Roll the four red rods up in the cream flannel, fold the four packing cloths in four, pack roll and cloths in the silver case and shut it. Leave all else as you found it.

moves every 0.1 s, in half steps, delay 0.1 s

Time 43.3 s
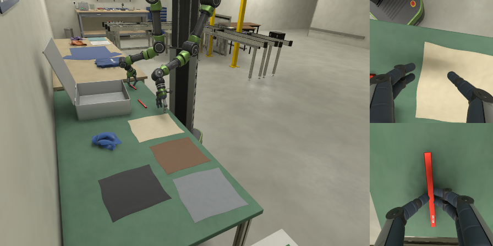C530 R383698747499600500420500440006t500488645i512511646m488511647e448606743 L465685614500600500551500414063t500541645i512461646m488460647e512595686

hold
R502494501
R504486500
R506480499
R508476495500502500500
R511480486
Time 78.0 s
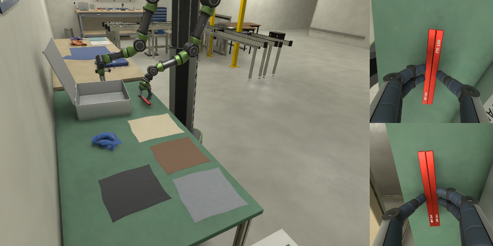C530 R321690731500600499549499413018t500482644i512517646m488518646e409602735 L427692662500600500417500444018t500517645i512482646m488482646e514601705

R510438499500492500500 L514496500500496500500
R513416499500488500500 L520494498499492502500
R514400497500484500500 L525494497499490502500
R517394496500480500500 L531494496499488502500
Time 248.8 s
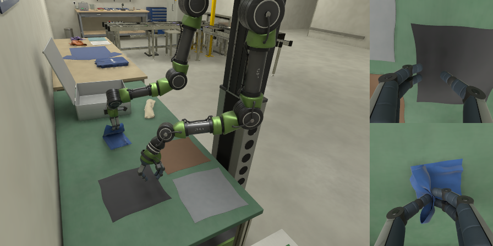C530 R403682535499600500554500416000t500492642i512509645m488508645e492605548 L470684442500600500411500454034t500526645i512475646m488475647e569606458

R532526461498498499500
R531530463
R528534463
R527536465
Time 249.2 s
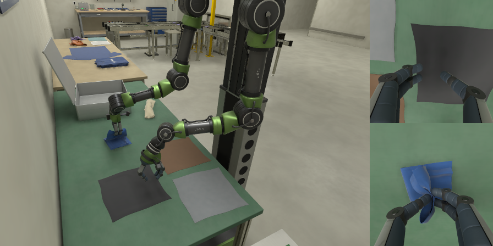C530 R408687529500600500555500416000t500492642i512509645m488508645e494605547 L470684442500600500411500454034t500526645i512475646m488475647e569606458

R525536468
R523534472
R517528477500498500500
R512520484
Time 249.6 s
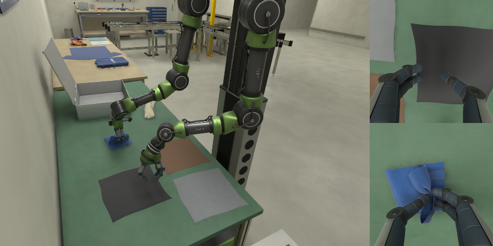C530 R412693524500600500555500416000t500492642i512509645m488508645e493605546 L470684442500600500411500454034t500526645i512475646m488475647e569606458

hold
R504504498
hold
R503500499
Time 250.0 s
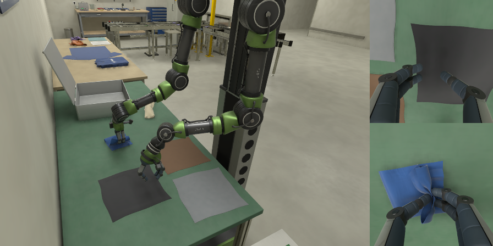C530 R413695523500600500555500417000t500492642i512509645m488508645e493605545 L470684442500600500411500454034t500526645i512475646m488475647e569606458

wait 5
R503498499
hold
hold
hold
R502498501e502508501 L502498501e500508500
Re505518503 Le503516499
R502496501e508530505 Le504526500
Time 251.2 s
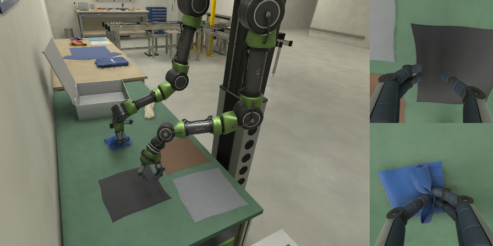C530 R413694523500600500555500417000t500492642i512509645m488508645e493606546 L470684442500600500411500454034t500526645i512475646m488475647e569607458

Re511538505 L503496499e507534500
Re513544506 Le507542500
Re513550506 Le507548500
Re511554505 L502498501e506550502
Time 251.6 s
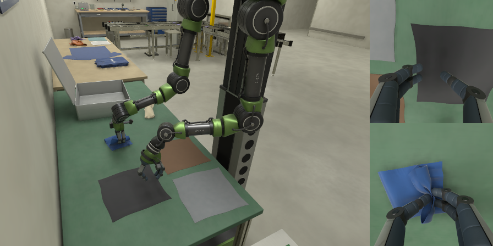C530 R413694523500600500555500417000t500492642i512509645m488508645e495613547 L470684442500600500411500454034t500526645i512475646m488475647e571613458

Re511554505 Le504552500
R502500501e508550505 Le503550499
Re507546504 Le502546501
Re503540502 L502500501e500538500
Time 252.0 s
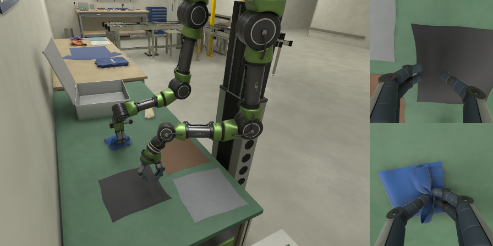C530 R413694523500600500555500417000t500492642i512509645m488508645e497621548 L470684442500600500411500454034t500526645i512475646m488475647e572622458

Re502532501 Le500530500
hold
hold
hold
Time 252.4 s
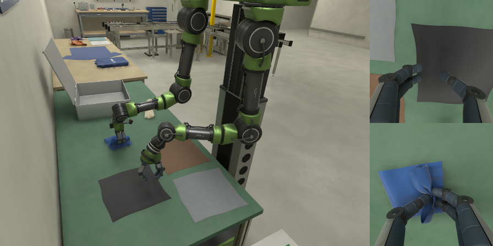C530 R413694523500600500555500417000t500492642i512509645m488508645e498625548 L470684442500600500411500455034t500526645i512475646m488475647e572626458

hold
R503500499503500502500
R503500499507500504500
R504500498512500507500
R504500498515500510500
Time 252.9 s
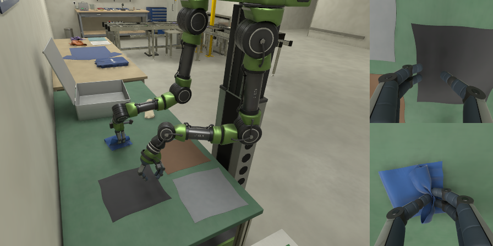C530 R413694523499600502555503417000t500492642i512509645m488508644e498625548 L470684443500600500411500454034t500526645i512475646m488475647e572626458

R505498496521500516500
R504498493524500518500t500514494
R506500494529500521500m500489495
R506500494534502521500
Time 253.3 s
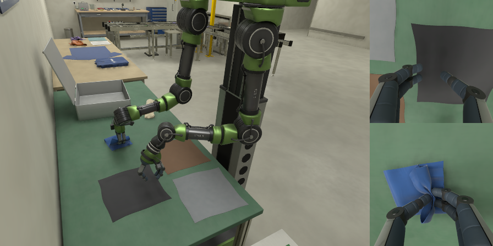C530 R413694522490599514554517418000t500492642i512509645m488508644e498625547 L470684442500600500411500454034t500526645i512475646m488475647e572626458

R506500494536502522500t500514493m500488495
R505500492536500525500
R507500493538500526500
R507500493538500526500
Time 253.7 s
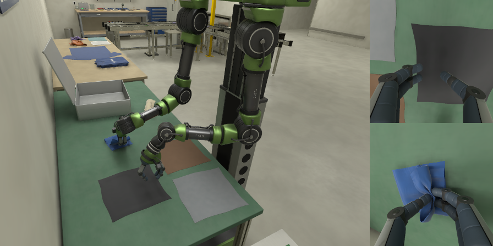C530 R413694522478591534550540423000t500492643i512509645m488507645e497625543 L470684442500600500411500454034t500526645i512475646m488475647e572626458

R506500494539500525500
R506500494537500523500i500487495
R504500493534500521500
R503500495530500519500
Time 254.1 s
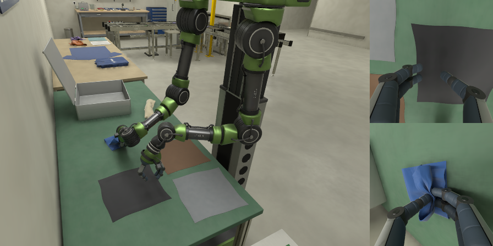C530 R414694521465578553543563435000t500493642i512508645m488507644e493623536 L470684442500600500411500454034t500526645i512475646m488475647e572626458

R505500496527500517500t500514493
R504500498523500517500
R504500498516500512500
R503498499512500507500
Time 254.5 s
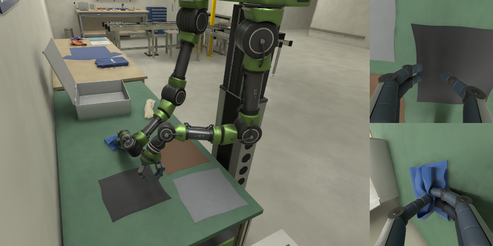C530 R414694520458565563535576446000t500493642i512507645m488506644e488620528 L470684442500600500411500454034t500526645i512475646m488475647e572626458

hold
Rm500489495
hold
hold
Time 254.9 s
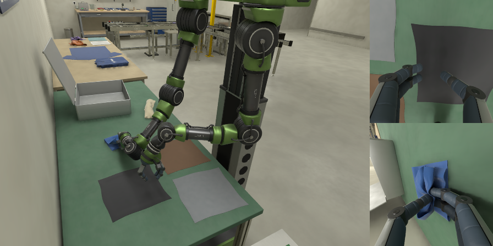C530 R414694520457561566534579449000t500493642i512507645m488506644e487619526 L470684442500600500411500454034t500526645i512475646m488475647e572626458

R501498503
R501494503498500499500t500508497i500493497m500494498 L500500500
R500492504497500498500t500498501i500502500m500503501
R500490504495500497500t500490503i500509502m500510502
R500490504495500497500t500489503i500510502m500511502
R500490504492500497500t500490502
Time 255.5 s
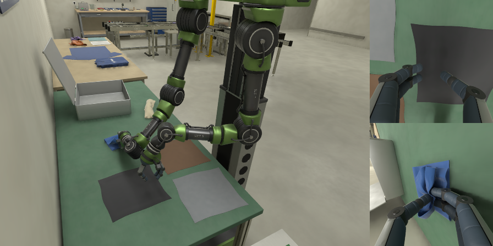C530 R414693521458563565535577447006t500488644i512512646m488511646e489620529 L470684442500600500411500454034t500526645i512475646m488475647e572626458

R502494501492500495500t500496501m500504501
R506496499488500493500i500501500
R509498494483500489500
R514500492480500487500
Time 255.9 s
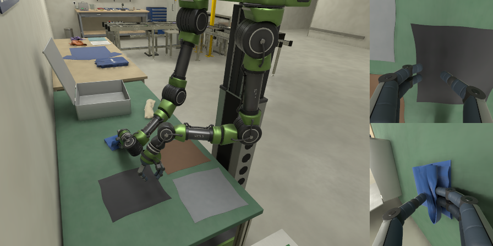C530 R414692520460568561537573443018t500482646i512517647m488517647e491622533 L470684442500600500411500454034t500526645i512475646m488475647e572626458

R516500489476500485500
R518502490475498484500
R518502490475500484500
R520502491475500484500
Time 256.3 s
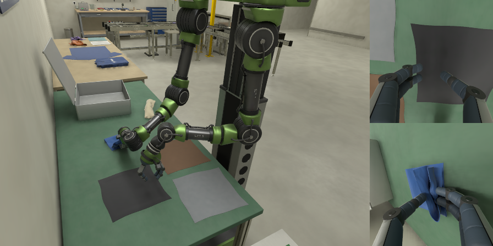C530 R417693519466579551543561434018t500482646i512517647m488518647e495624538 L470684442500600500411500454034t500526645i512475646m488475647e572626458

R520502491475500484500
R520502494475500484500
R520504494475500484500
R522504495475500484500
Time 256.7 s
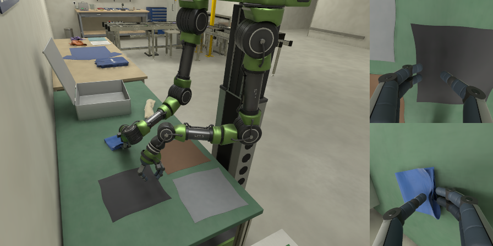C530 R420694517474588539548547426018t500482646i512517647m488518647e499625543 L470684442500600500411500454034t500526645i512475646m488475647e572626458

R522504495475500484500
R522504495475500484500
R519502493476500485500
R516502489476500485500
